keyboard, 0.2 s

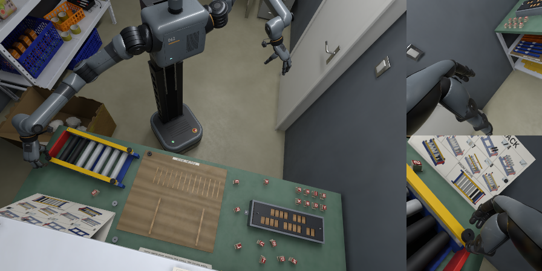R -705 1071 340, -1 100 0, -4 0 -100, 35, tips 12 19 124, 26 70 125, 6 71 125, -13 40 66. L 491 854 853, 0 100 0, -85 0 53, 96, tips 17 13 122, 29 -106 123, 6 -107 125, -18 -107 121. Base. Camera 1178, 8 90 43, 100 -9 0

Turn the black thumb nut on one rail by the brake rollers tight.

R> d17 w6 x2 thumb 1 0 0 index 0 1 0 L> w1 B 0 0 0.1
